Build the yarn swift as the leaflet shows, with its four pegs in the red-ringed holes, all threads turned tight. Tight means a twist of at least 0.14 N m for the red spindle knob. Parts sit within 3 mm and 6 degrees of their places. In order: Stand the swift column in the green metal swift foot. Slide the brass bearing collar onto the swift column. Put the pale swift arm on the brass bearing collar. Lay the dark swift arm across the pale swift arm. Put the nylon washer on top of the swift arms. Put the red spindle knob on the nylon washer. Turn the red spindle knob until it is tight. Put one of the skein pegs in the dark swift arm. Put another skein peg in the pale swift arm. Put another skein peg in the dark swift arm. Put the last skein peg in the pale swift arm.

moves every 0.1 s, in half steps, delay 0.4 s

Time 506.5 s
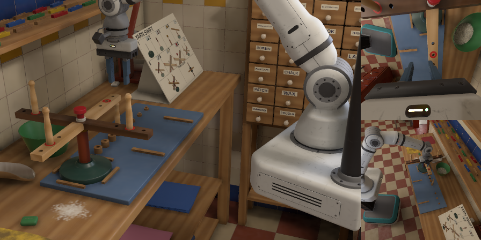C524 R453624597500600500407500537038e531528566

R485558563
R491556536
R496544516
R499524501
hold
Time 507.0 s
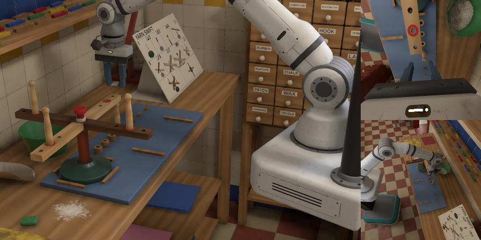C524 R447636619500600500407500537038e522542579

R501500499
hold
hold
hold
R500516500
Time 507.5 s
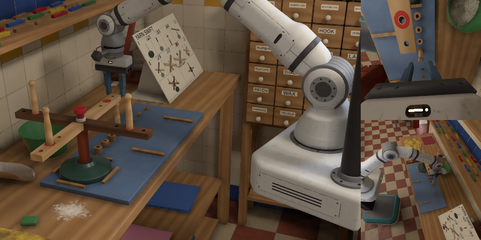C524 R447642621500600500407500537038e520545581

R500534500
R499552501
R499556501
R500548500
R501532499
R501516499
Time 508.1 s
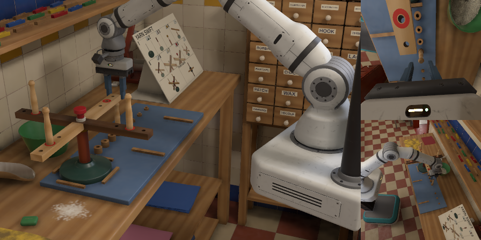C524 R447647621500600500407500537038e519548582

hold
R500500500
hold
R500500500500500500462
hold
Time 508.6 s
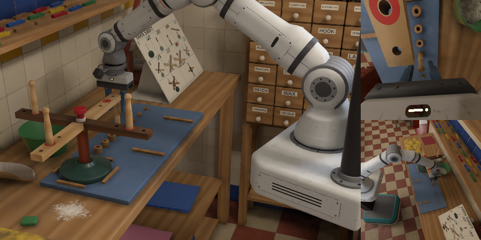C524 R447656621500600500407500537038e517551583

hold
hold
hold
hold
R500496500
R500484500
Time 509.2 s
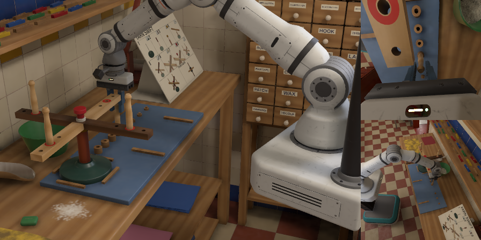C524 R447657621500600500407500537018e517551583

R500466500
R501440499
R500420500
R500406500
R501400501
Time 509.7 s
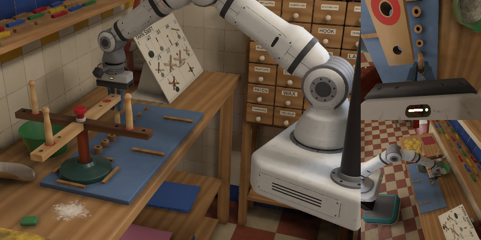C524 R447653621500600500407500537016e518550582

R503398500
R501400499
R500414494
R498428490
R497444480
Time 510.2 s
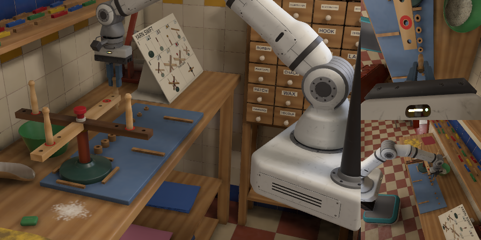C524 R447629622500600500407500537016e524540579

R499458469
R497474456
R496488446
R494504437
R494512434
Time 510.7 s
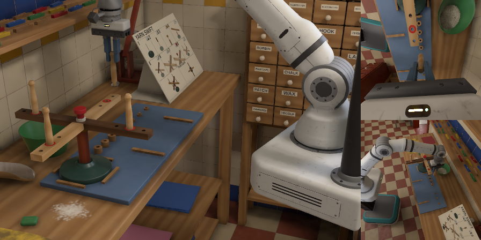C524 R446611617500600500407500537016e527535575

R497516442
R497512459
R499506480
hold
hold
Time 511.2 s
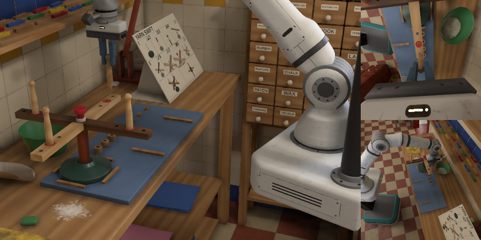C524 R445612602500600500407500537016e528531568

R495502490
R492506482
R491514480
R493520487
R497522494
R500520497
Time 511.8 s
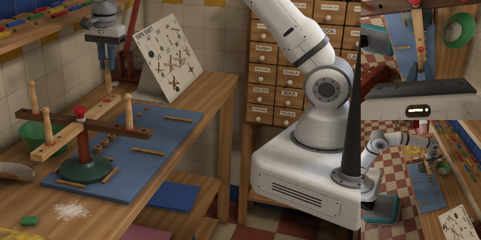C524 R444613598500600500407500537016e528531566

hold
R500504500
hold
hold
R500506500
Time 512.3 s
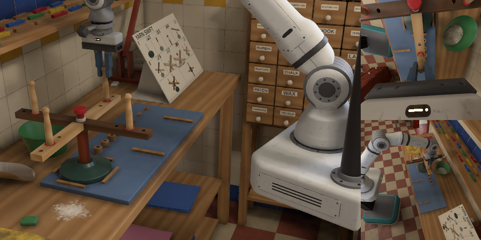C524 R443618596500600500407500537016e526532565

R500514500
R500512500
hold
hold
hold
hold
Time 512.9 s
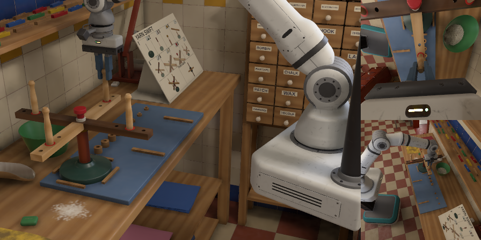C524 R443620596500600500407500537016e526533566

R500500500500500500522
hold
hold
hold
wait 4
R501490499
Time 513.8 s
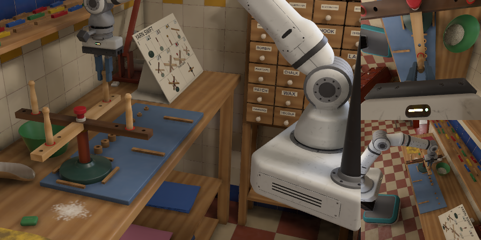C524 R443621596500600500407500537027e526533566

R501476499
R501456501
R504442501
R509440503
R519446504
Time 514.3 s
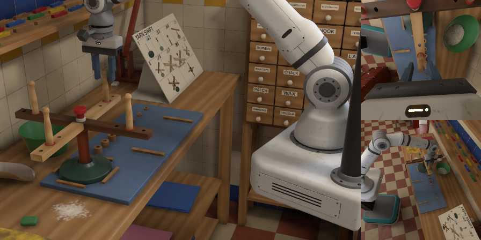C524 R443618596500600500407500537038e526532565

R531458505
R544468509
R560476512
R578484516
R588488517
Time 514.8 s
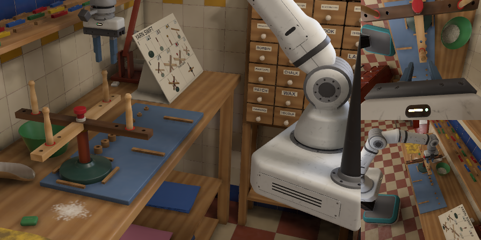C524 R447605597500600500407500537038e532527564

R591488517
R577490515
R557492510
R533496506
R514498502
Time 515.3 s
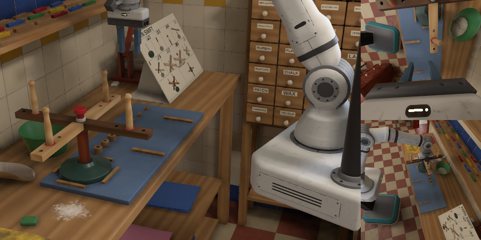C524 R464601600499600500407499537038e544518563

hold
hold
R484508502500500500514
R466518507
R442532512
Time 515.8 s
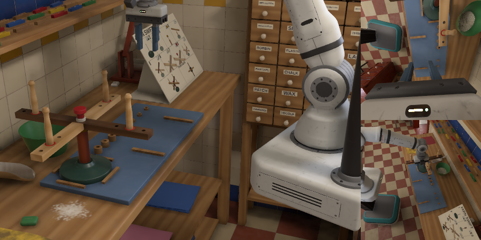C524 R475599602500600500407500537038e554513561

R424540514500498500500
R418544514
R424544514
R440544512
R454546508
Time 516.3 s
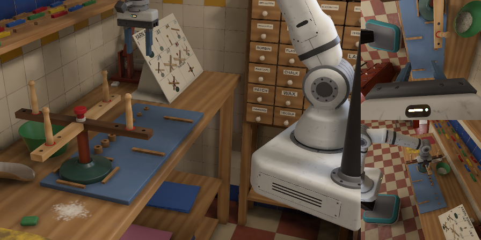C524 R464605604500600500407500536052e544519565

R468552505500498500500
R476558505
R487554502
R496542502
R500520500
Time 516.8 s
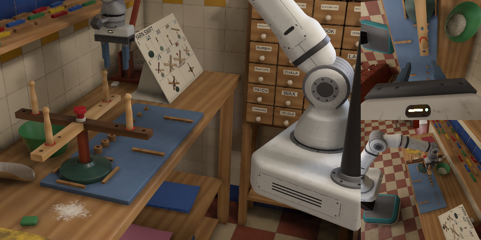C524 R449618607500600500407500536052e529531570

hold
R500500500
hold
R503502500
R501514499
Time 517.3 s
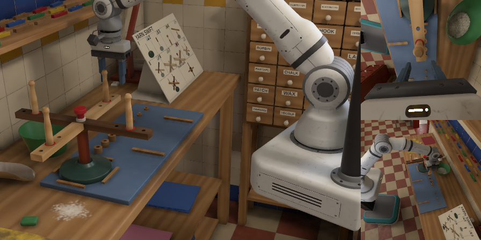C524 R447627607500600500406500535052e526535572

R501528499
R503546497
R506556497
R508550497
R507534498
R506516497
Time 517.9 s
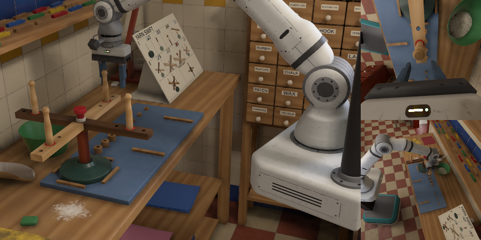C524 R448632607500600500406500535052e525536572

R504504498
R504500498
R504500498
R504500498
hold
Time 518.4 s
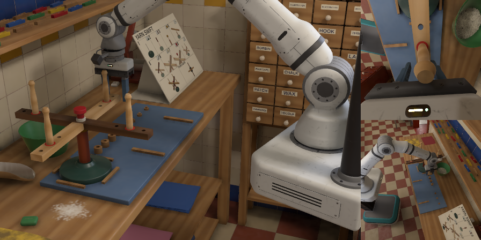C524 R449640606500600500406500535052e523538573

hold
hold
R499488504
R495474509
R496454510
R502438510
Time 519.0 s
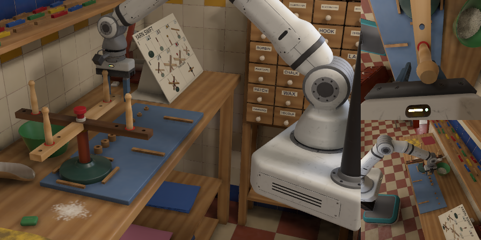C524 R450640606500600500406500535052e524537573

R510428510
R520430508
R534436507
R547440508
R563440509
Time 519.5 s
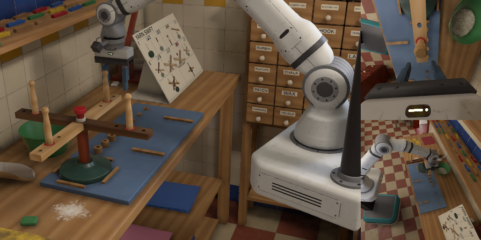C524 R450630608500600500406500535052e526535572

R572442508
R577446506
R574450506
R555460505
R535474503
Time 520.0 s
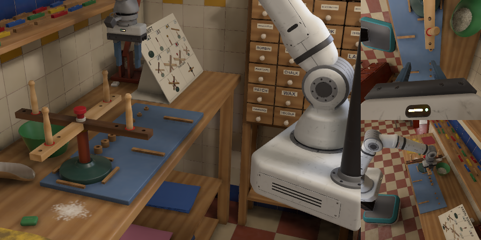C524 R463612611500600500406500535052e541522569

R516488501
R506496500
R501500501
hold
hold
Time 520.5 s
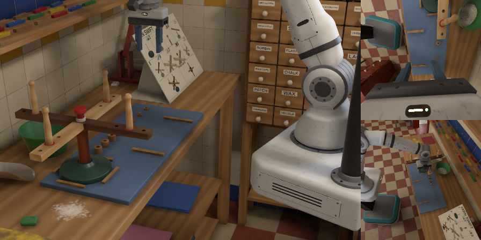C524 R476603612500600500406500535052e552515566

hold
hold
hold
hold
hold
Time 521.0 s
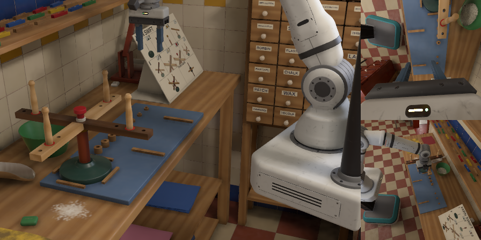C524 R476603612500600500406500535052e552516566

hold
hold
hold
hold
hold
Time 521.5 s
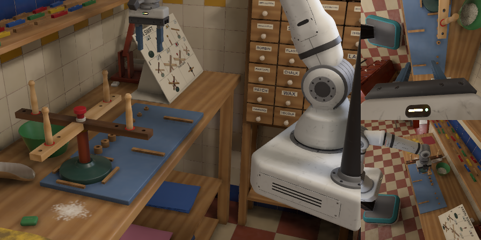C524 R476603612500600500406500535052e551516566

done
